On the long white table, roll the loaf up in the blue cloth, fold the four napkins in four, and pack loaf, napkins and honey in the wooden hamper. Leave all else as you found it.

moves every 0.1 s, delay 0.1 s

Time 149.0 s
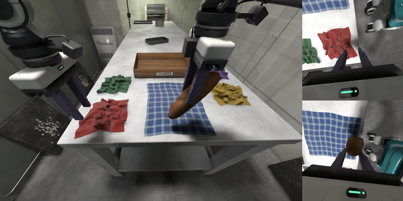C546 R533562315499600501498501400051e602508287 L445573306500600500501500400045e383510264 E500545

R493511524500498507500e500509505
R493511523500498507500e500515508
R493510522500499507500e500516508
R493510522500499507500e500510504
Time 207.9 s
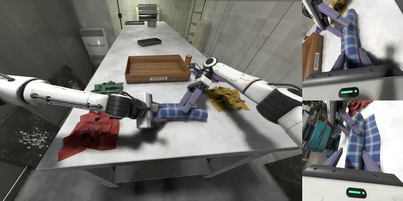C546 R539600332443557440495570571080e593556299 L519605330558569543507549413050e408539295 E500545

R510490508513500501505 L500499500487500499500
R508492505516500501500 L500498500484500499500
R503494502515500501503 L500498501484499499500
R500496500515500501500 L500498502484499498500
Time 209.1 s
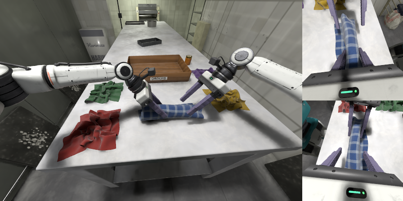C546 R543595333440579487492511599088e621552280 L519604331563577490508480402050e414540298 E500545

R500500496515500501496e517496478 L500499501484500499500
R500500496515500501500 L500499501484500499500
R501501497515500501493 L500499501484500499500
R500503497515500502500 L500499501484500499500
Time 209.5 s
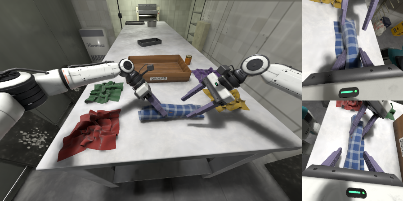C546 R543595332439579505492487599086e629551270 L519603332564571471507456410050e420546300 E500545

R500505498515499502497 L500499501484499498500e521509505
R500505498515500501500 L500499501484499498500
R500504499514500501500 L500499501485500499500
R500503499509500501500 L501499500491500500500
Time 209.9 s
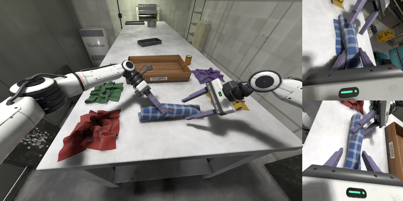C546 R543598331437574523493465593078e635551260 L519603332566560455506436424051e429551302 E500545

L500500499497500500500
hold
L499500500
hold
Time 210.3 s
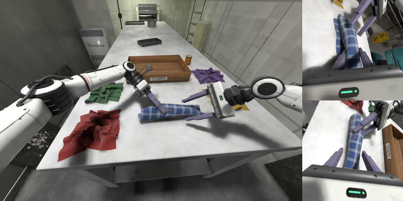C546 R543598331436572527493460591078e636551256 L519603332566557452506431427051e433553303 E500545

hold
hold
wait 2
R498500505501499500508
R496501510502499500500
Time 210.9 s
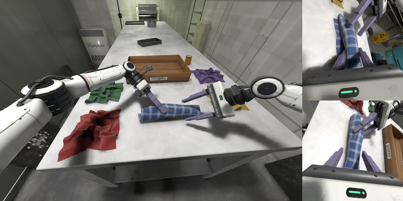C546 R543598331436572527493460591078e636551257 L519603332566557452506432427051e433553303 E500545

R494505510503500500500
R492510507
R491511505
R492510504501500500500
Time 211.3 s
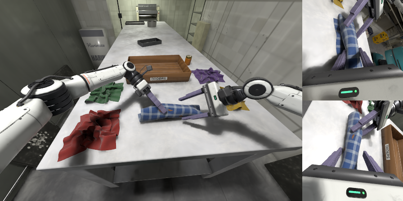C546 R540601335436571529492457590086e634553260 L519603332566557452506432427051e433553303 E500545

R494508503
R496506502500500500494
R497504500
R499502498
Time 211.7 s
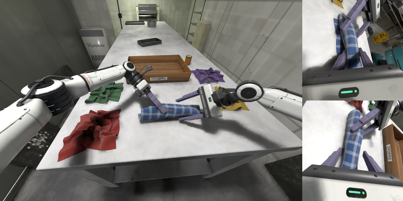C546 R537604336436571529492457590085e633555262 L519603332566557452506432427051e433553303 E500545

R500501497500500500494
R501501497
R500501498500500500494
R500500499
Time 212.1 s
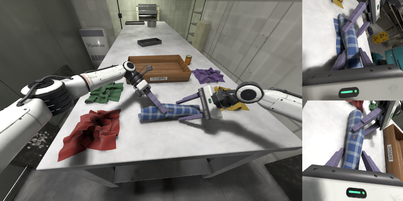C546 R537605335436571529492457590068e633555262 L519603332566557452506432427051e433553303 E500545

R500499500500500500496
R500499500500500500494
R500500500500500500494
hold
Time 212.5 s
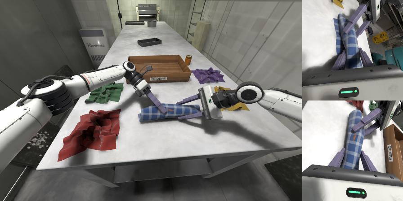C546 R537605335436571529492457590060e633555262 L519603332566557451506432427051e433553303 E500545

R500500500500500500494
hold
R500500500500500500494
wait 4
R500500499 L501499499499500501514e502504500
R499501499501500501500 L501498497498501501526e503506499
L501497497
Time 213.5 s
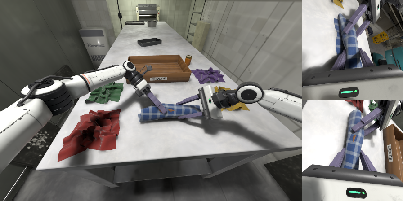C546 R537605335436571529492457590059e633555262 L519603332566557451506431428051e434553303 E500545

L500496498499500500525
L493493503500500500500
R501500500499500500500 L487489508501500500497
R501500500494501499500 L482481511506501502500
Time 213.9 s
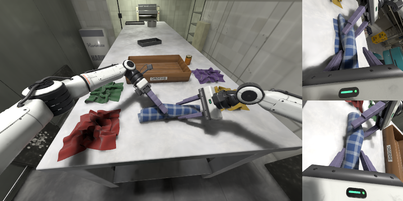C546 R537605335435570530493456589059e633555261 L518601332565557450506430429082e433553303 E500545

R500500501488501499500 L479477509511503504494
R500500501485500499500 L482479504514503504500
R500499500485500499500 L487485497514503504500
R500499500486500499500e490497518 L489487492514503505500e473477494
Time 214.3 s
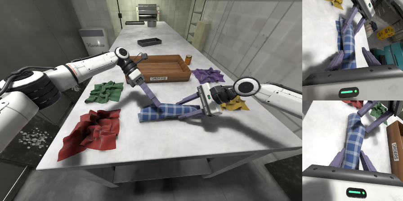C546 R537605335437575519493470595059e631555266 L510592335561567457507442419076e426545302 E500545

R500499500487500499500 L489487491514502505495e475477492
R500499500486500499500 L489487490513502505500e478477491
R499499501486500499500 L489487488513502505497e479480490
R499500501486500499500 L490487487513502505500e480481489
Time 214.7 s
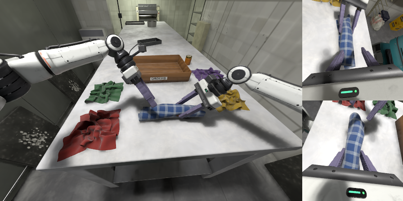C546 R537604335438579502492491599060e625554274 L506586331554579471508461408071e415535299 E500545

R500500501486500499500 L490487486513502505497
R500500501486501499500 L490488485513501506500
R500500500487501499500 L490488484514501506497
R500500500487500499500 L490488482514501505500
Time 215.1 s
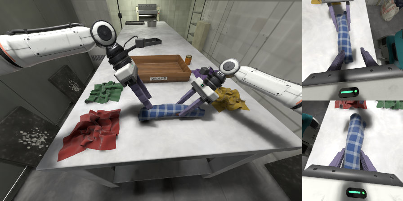C546 R537605335440578484492514599060e618555282 L501581325547588488508482402065e406527293 E500545

R500500500487500500500 L490489482512501505500
R500500500492500500500 L494494489507500503500
L499498497502500501500
hold
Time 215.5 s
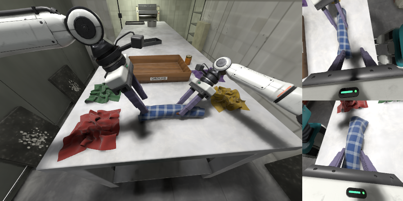C546 R537605335440575471492531595060e612555288 L497576319540591504509500400062e401520288 E500545

L500500500
hold
hold
L500500499
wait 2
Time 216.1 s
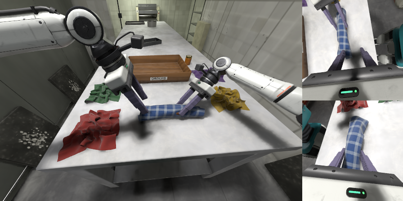C546 R537605335440575471492530595059e612555288 L497576318540591503508500400062e401520288 E500545

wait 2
R500500501500500500510
R500500502499500500514
R500499501
R500499500500500500500
R500500500
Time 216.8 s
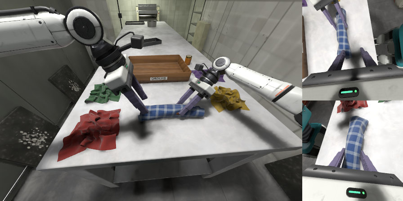C546 R537605335441575470492531595070e611555288 L497576318540591503508500400062e401520288 E500545

R500500500500500500512
hold
R501499501
R505492503
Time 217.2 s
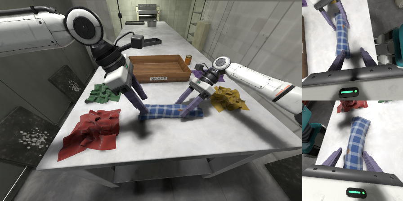C546 R537605336441575471492531595086e611555288 L497576318540591503508500400062e401520288 E500545

R510483506501500500500
R515476507503500500500
R517472508506500500500e509485495
R519469506508500500500e513484491
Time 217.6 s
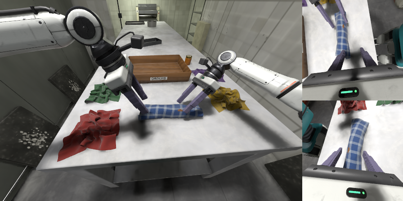C546 R541598338440575472492529595086e612553288 L497576318540591503508500400062e401520288 E500545

R518467503510500501500e517485486
R518466500511500501500
R516467498511500501500
R510480498
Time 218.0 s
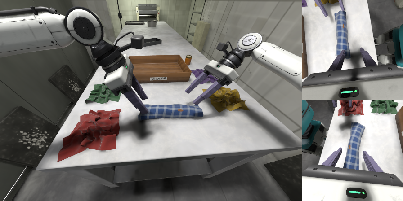C546 R549584339440578484492515599086e619546283 L497577318540591503508500400062e401521288 E500545

hold
R500500501500499500500
hold
hold
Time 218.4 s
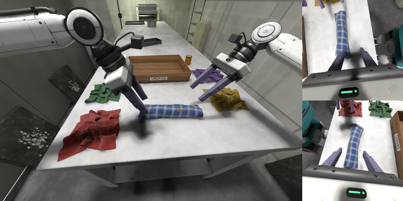C546 R552579339439579488492509599086e622544280 L497577318540591503508500400062e401520288 E500545

hold
B500500503
B500500509
B500500516
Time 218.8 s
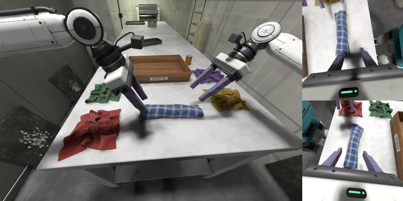C546 R552579339439579488492509599086e622544280 L497577318540591503508500400062e401520288 E500545

B500500522
R499500500 B500500528
B500500534
R499500500 L499500500 B500500540
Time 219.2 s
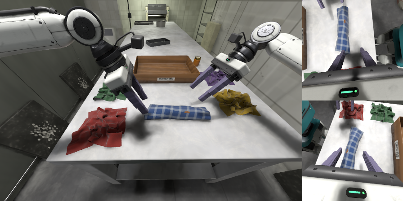C546 R552579339439579488492509599086e622544279 L497577318540591503508500400062e402520289 E500545

R499500500 B500500546
B500500551
B500500555
B500500560
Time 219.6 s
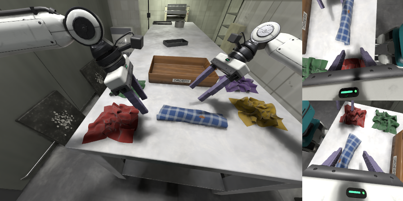C546 R552579339439579488492509599086e623544278 L497577318540591503508500400062e402521290 E500545

R499500500 B500500565
L499500500 B500500569
B500500572
B500500575
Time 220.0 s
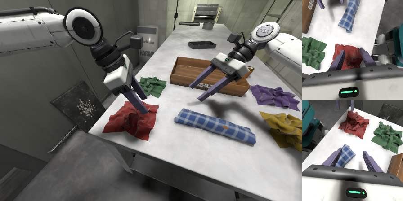C546 R551579339439579488492509599086e623544277 L497577318540591503508500400062e403521290 E500545

B500500578
B500500580
B500500581
B500500582
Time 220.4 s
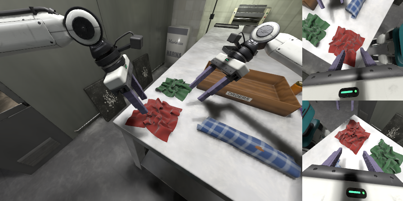C546 R551579339439579488492509599086e623544277 L497577318540591503508500400062e403521291 E500545

B500500583
B500500584
B500500584
B500500582
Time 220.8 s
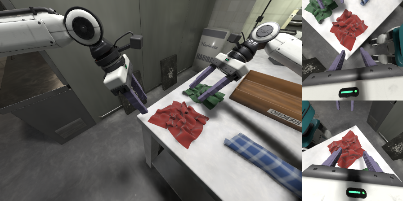C546 R551579339439579488492509599086e624544277 L497577318540591503508500400062e403521291 E500545

R500500500 B500500581
B500500579
B500500577
B500500574
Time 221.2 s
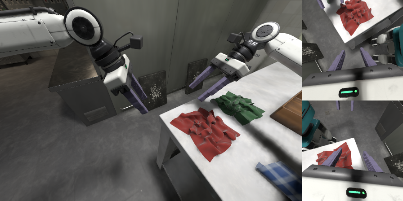C546 R551579339439579488492509599086e623544277 L497577318540591503508500400062e403521291 E500545

B500500571
B500500567
B500500563
B500500559
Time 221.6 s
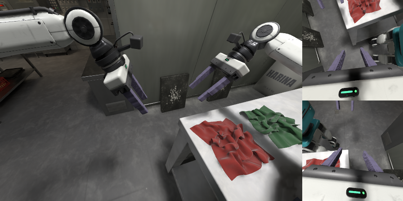C546 R551579339440579488492509599086e623544278 L497577318541591503508500400062e402521290 E500545

B500500554
R501500500 B500500549
L501500500 B500500544
B500500538
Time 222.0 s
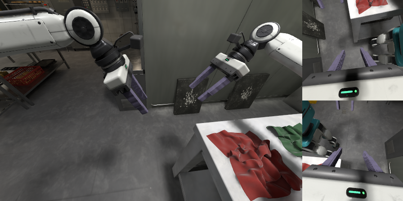C546 R551579339440579488492509599086e623544279 L497577318540591503508500400062e402521289 E500545

B500500532
B500500526
B500500520
R501500500 B500500513
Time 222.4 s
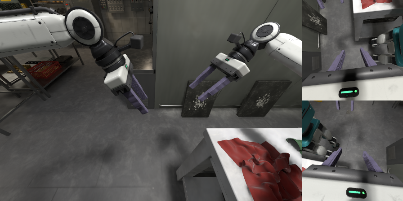C546 R552579339440579488492509599086e622545280 L497577318540591503508500400062e401521289 E500545

R501500499 L501500500 B500500507
B503500502
B513500500
B526500499
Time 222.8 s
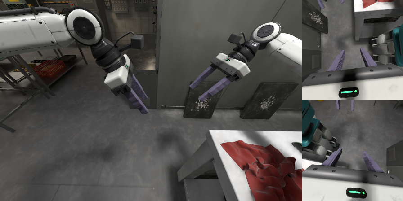C545 R552579339439579488492509599086e622545280 L497576319540591503508500400062e401521288 E500545

B539500499
B549500500
B556500500
R500500501 B560500499
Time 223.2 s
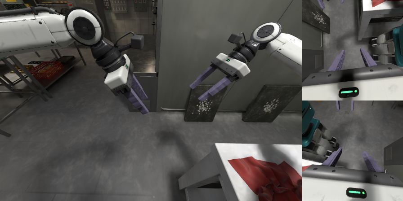C545 R552579339439579488492509599086e622545277 L497577318540591503508500400062e401521285 E500545

B561500499
B557500499
B551500500
B542500500
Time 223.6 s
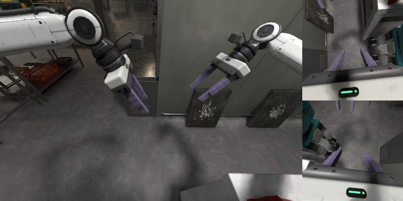C546 R552579339439579488492509599086e622544277 L497577318540591503508499400062e401520284 E500545

B531500499
B517500499
hold
B499500496
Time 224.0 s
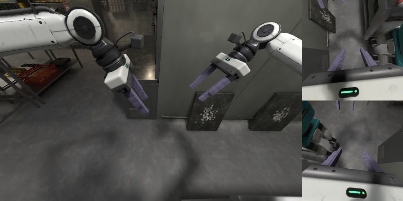C546 R552579339439579488492509599086e622544280 L497577318540591503508499400062e401520287 E500545

B499500489
B500500481
B501500475
R501500500 L501500500 B501500469
